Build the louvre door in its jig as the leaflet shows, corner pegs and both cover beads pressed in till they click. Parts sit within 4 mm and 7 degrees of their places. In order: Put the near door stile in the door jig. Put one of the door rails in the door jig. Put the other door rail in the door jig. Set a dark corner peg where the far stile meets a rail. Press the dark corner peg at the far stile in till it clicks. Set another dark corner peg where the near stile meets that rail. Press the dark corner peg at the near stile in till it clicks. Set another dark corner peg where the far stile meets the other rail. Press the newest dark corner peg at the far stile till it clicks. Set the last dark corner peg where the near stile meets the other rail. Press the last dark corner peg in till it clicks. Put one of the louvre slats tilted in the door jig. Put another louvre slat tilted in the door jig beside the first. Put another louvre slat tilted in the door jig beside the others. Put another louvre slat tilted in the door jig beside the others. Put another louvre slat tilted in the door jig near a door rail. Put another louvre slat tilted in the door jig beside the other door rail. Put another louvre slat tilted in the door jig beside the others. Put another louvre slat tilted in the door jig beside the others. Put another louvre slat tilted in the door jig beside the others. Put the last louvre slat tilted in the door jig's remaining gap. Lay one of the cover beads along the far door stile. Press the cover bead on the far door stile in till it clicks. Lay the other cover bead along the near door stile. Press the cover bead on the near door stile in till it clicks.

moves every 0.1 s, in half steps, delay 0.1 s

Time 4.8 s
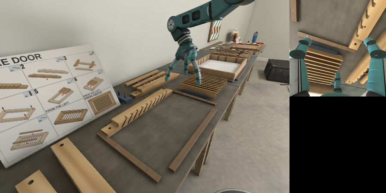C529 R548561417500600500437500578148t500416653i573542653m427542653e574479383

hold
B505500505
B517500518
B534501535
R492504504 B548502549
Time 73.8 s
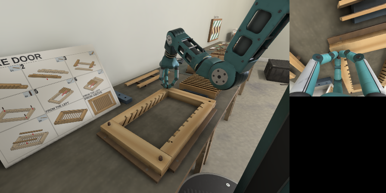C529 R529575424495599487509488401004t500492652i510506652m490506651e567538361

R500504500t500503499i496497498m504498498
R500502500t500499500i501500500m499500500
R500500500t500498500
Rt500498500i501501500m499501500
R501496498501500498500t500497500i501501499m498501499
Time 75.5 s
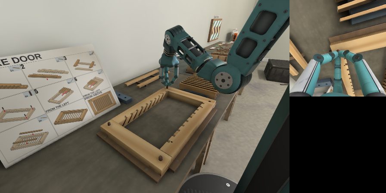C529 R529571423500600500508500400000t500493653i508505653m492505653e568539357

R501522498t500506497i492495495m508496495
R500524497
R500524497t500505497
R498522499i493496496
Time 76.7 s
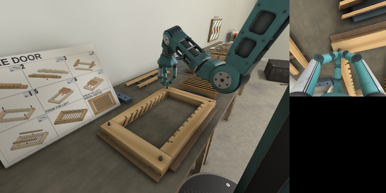C529 R524569423498600499509500400000t500493652i508505652m492505652e565538359

R395474506498496512500t500487500i510506500m490506500
R385484506498498512500t500490501
R383486506498498512500
R383486506498496512500
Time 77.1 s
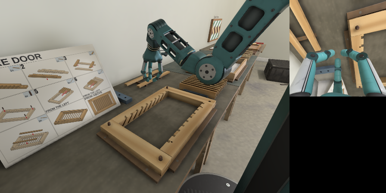C529 R501565425491600498511499401023t500481652i517510652m483510652e553533366

R383488506499496514500t500499500
R383492506499496514500
R383498506500496513500
R384504505500496513500
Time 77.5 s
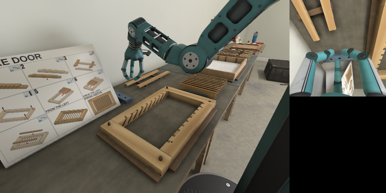C529 R477563426483598496514499401024t500480652i518510652m482510652e540524372

R385512503500498513500
R395524503501498511500
R409534502503498510500
R437536499504498508500
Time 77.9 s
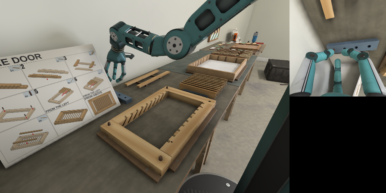C529 R455567427476597496516500401024t500480652i518510652m482510652e527513375

R463528499
R486516499
hold
R502500501502500501500
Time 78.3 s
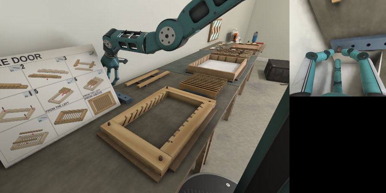C529 R450571426474597497516501401024t500480652i518510652m482510652e524509376

hold
hold
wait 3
R502500501
hold
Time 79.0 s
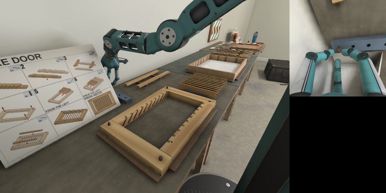C529 R450571427474596498516502401024t500480652i518510652m482510652e524510376

hold
hold
R500512500
R500522500500498500500t500503500i498499500m502499500
R500526500t500505500i496498500m504498500
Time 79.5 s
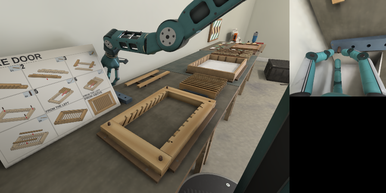C529 R450573427474596498517502401024t500480652i518510652m482510652e524509376

R500524500t500505500
R500516500t500505500i496498500m504498500
Rt500505500i496498500m504498500
Rt500505500i496498500m504498500
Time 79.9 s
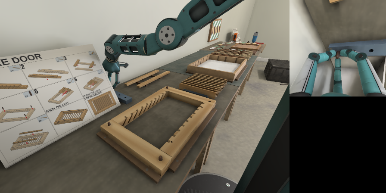C529 R450577427474596497517502402014t500486652i514508652m486508652e523509376

Rt500505500i496498500m504497500
Rt500505500i496498500m505497500
Rt500502499i497498498m503498498
Rt500506496i491495494m509495494
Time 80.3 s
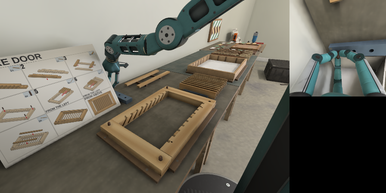C529 R450576427474596498517502402007t500490653i511506653m489506654e523509376

Rt500511493i485491490m515491490
Rt500512493i484491490m516491490
hold
hold
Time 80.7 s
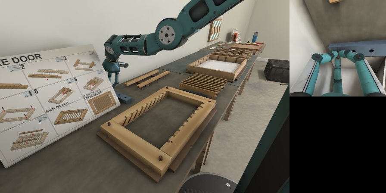C529 R450577427474596497517502402005t500491652i510506652m490506652e523509376

R500486500
R503472500
R520458498501504498500
R545452492500510497500
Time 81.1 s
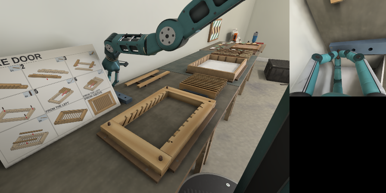C529 R451573427474596498517502401004t500491652i510506652m490506652e525511375

R574456485497516495500
R596462476495520493500
R608470471495522493500
R610478470498522493500
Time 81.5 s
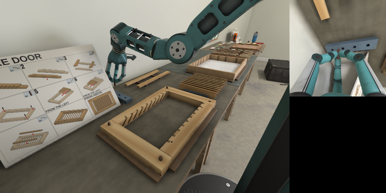C529 R466564423476597499505501400004t500491652i510506652m490506652e537524369

R612484469496522492500
R610488468496522492500
R610490465496524492500
R611494466497524490500
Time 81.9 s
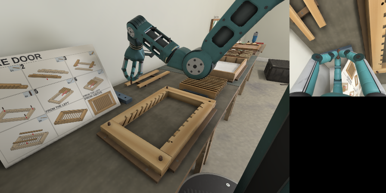C529 R489560416480598501490499401004t500491652i510506652m490506652e549532363

R613496464497524490500
R611498463496522492500
R611498463496522492500
R610500465496524492500
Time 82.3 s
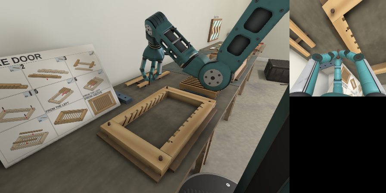C529 R509559410484599503476499403004t500491652i510506652m490506652e558537357

R610502465497524490500
R611504463497524490500
R610506462497524490500
R611508460496524492500
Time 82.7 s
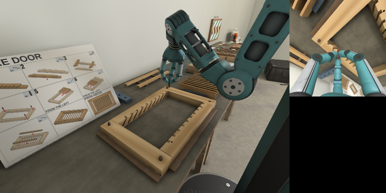C529 R534560401490599503458499409004t500491652i510506652m490506652e574541347

R610514462495524491500
R607518462495524491500
R598522463497522490500
R586524466497520490500
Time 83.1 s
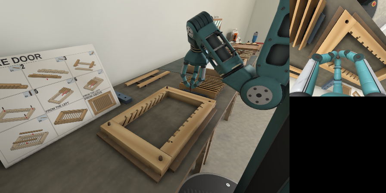C529 R556562393496600501443499418004t500491652i510506652m490506652e585541334

R561522475498514493500
R537516486498510496500
R518510494
R506504499
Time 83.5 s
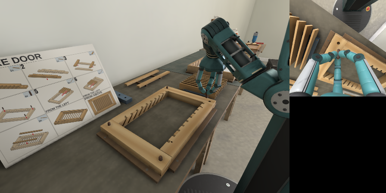C529 R568566389499600500436500423004t500491652i510506652m490506652e590540327

hold
hold
hold
hold
hold
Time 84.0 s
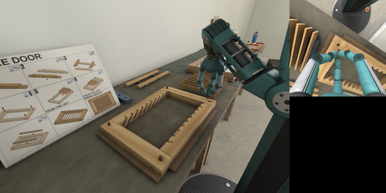C529 R568567389500600500436500424004t500491652i510506652m490506652e590540327

R503502500503500502500
R507504498505500507500
R514508496507500511500
R519510495510500513500
R517508495510500513500
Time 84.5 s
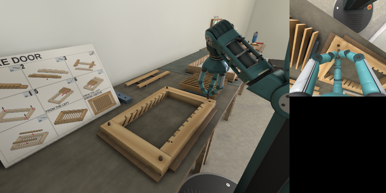C529 R570568388495600504436499423004t500491652i510506652m490506652e592538320

R511506496508500509500
R504508498
R503512500502500501500
R502516501
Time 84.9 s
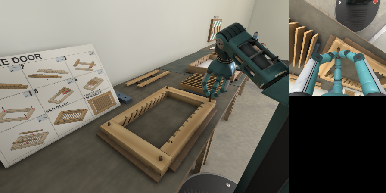C529 R572569388489599508436500423004t500491652i510506652m490506652e593537314

R501518498
R501520498
R501520498
R501518498
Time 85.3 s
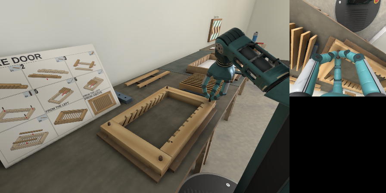C529 R572573388489599508436499423004t500491652i510506652m490506652e594536312

R501514498
R500508500
R500506500
hold
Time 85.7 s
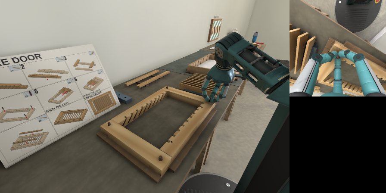C529 R572575388489599509436500423004t500491652i510506651m490506652e594536312

hold
R500504500t500508496i489493494m512493493
R500502500t500503499i496498498m504498498
Rt500499500i501500500m499500500
R500500500t500499500i501501500
R498496499497500498500t500498500i502501500m499501500
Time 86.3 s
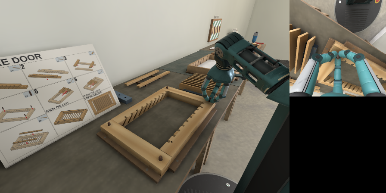C529 R572575388489599509436500423007t500490652i510506651m489506652e594536312

R498492499495500493500t500498500i502501500m498501500
R499484502493500489500i502501500
R498478503490500487500
R496480502490500487500t500498500i499500500
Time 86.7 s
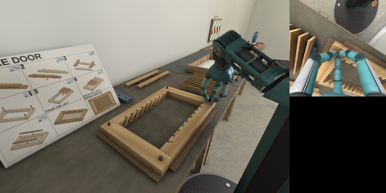C529 R572573387494600505436500424011t500488652i513507652m487507652e593538318

R494486501492500491500t500502500i499499501m502499500
Rt500504500i497498501m504498500
R500500500498500499500
Rt500504500i496497500m505497500
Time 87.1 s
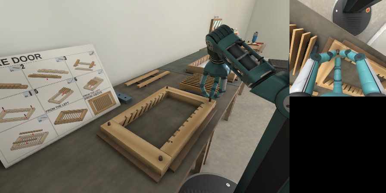C529 R571571388499600500436500424007t500490652i511507653m489506653e592539322

R500504500t500504500i495497500m505497500
R500508500t500504500i495497500m505497500
R500512500t500502500m503498499
R500518500t500505497i492496495m508496495
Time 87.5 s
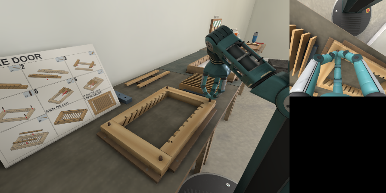C529 R571571388500600500436500423000t500493653i508504654m493504653e592539321

R500522500
R500522500
R500524497i494497496
Rm506497497
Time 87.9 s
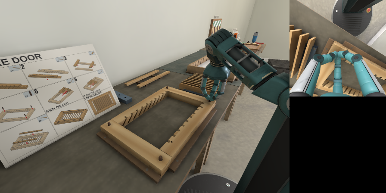C529 R572574388500600501436500424000t500494652i507504652m494504652e592539321

R500516497
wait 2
R500512497
R500502497e502486497
R500486497e502470497
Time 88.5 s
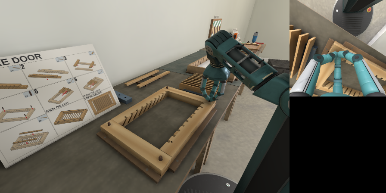C529 R572574388500600501436500424000t500494651i507504652m494504652e592538320

R500466500e501458498
R500448500i494496497m506496496e499456502
R500446500t500506497i492496496m508496495e498456503
R500452500t500507496i491495495m509495494e499456502
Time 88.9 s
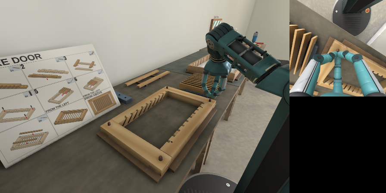C529 R572566387500600500436500424000t500493652i507504652m494504652e592529321

R500458500t500508496i490494494m511494493e500456500
R500458500t500509495i489493493m512493492e500456500
R500456500t500510495i488493493m513493492e500456500
R500458500t500511494i487492491m514492491e500456500
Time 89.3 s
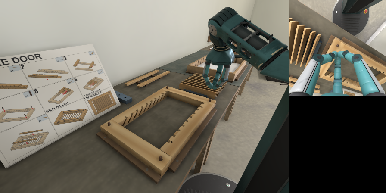C529 R572557387500600500436500424000t500493652i507504652m494504652e592520321

R500458500t500506497i492495496m508495495e500456500
R500458500t500502499i497499499m503498498e500456500
R500460500e500456500
R500468500t500502498m503498498e502456497
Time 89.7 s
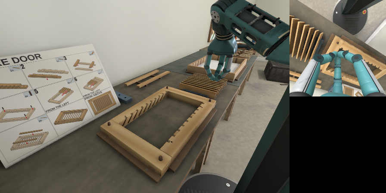C529 R572548387500600500436500424000t500493652i507504652m493504652e592511320

R500480500i497498498e502466497
hold
Rt500503499
hold
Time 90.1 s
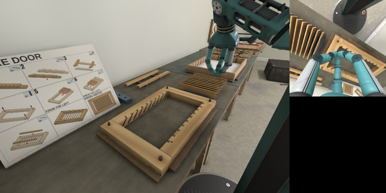C529 R572545388500600500436500424000t500492652i507504652m493504652e593507320

hold
hold
B496500500
B485500500
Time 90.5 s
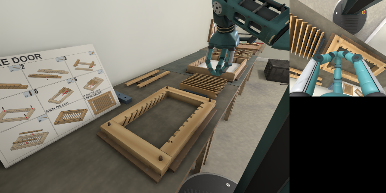C529 R572545388500600500436500424000t500492652i507504652m493504652e593507320

B469500500
B454500500
R512498497 B445500500
Ri496498498 B443500500
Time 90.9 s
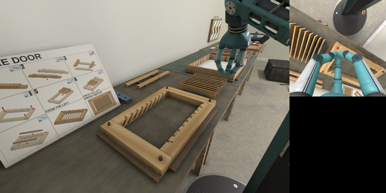C529 R588545385500600500436500424000t500492652i507504652m493504652e609507317

B448500500
B459500500
Rt500504499m504497498 B475500500
hold
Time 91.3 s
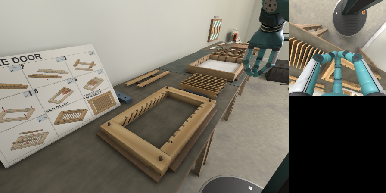C529 R606545382499600500436500423000t500492652i507504652m493504652e624507315

hold
hold
hold
hold
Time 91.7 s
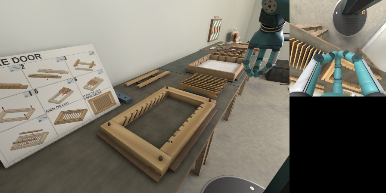C529 R605545382500600500436500424000t500493653i507504652m493504653e627507315

Rt500504498
hold
hold
hold
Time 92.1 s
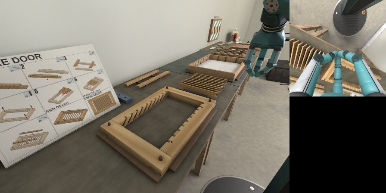C529 R606545382500600500436500423000t500493653i507504652m493504653e627507315

hold
R496502505502504501500
R490506510503508502500t500501498i498499498m503499498
R479514519505516504500t500495499i503502499m497502499
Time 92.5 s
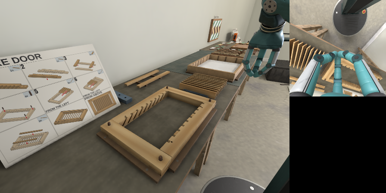C529 R604545383499600501434500425000t500492653i507504652m493504653e626507316

R468520528506524505500t500490500i508504500m492504500
R459524536509530507500t500490501i508505501m492505501
R453526539509532507500m494504501
R454526542511534506500
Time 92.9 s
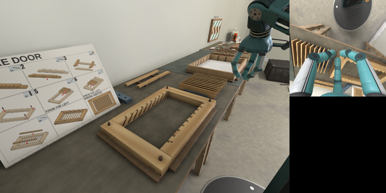C529 R597550390495600508420501440018t500482653i515509652m485508653e623509323

R454526542512534507500
R455528541511534509500
R453530539511534509500
R452528541511534509500
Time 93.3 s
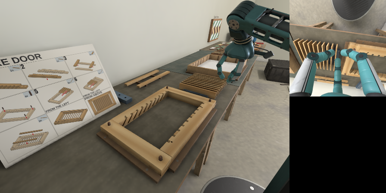C529 R587556399493598517408500461020t500481653i516509653m484509653e617510332

R452528541511536509500
R454530542509536507500
R454532542509534507500
R455534544511534509500
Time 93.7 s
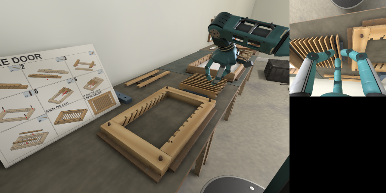C529 R577562408494596526401497485020t500481653i516509653m484509653e608510342

R455538544511534509500
R459538542511532506500
R466536537509528505500
R476528527506520505500
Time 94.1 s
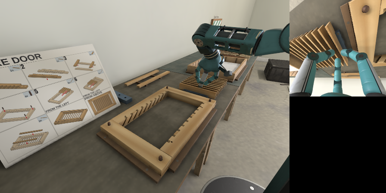C529 R569570417496594534400493507020t500481653i516509653m484509653e599508351

R486520517505512504500
R495508509
hold
R500500500
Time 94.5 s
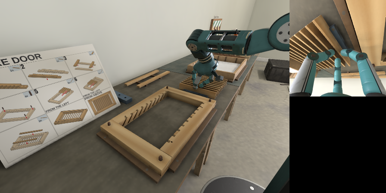C529 R567572419497593536401492512020t500481653i516509653m484509653e597507353

hold
hold
hold
R500508500
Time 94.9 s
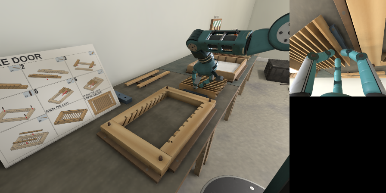C529 R567573419497593536401492512020t500481653i516509653m484509653e597507353

R500516500499500502500t500504500i497498500m503498500
R502520501t500506500i495497500m505497500
R502520501t500506500
R500514500t500506500i495497500m505497500
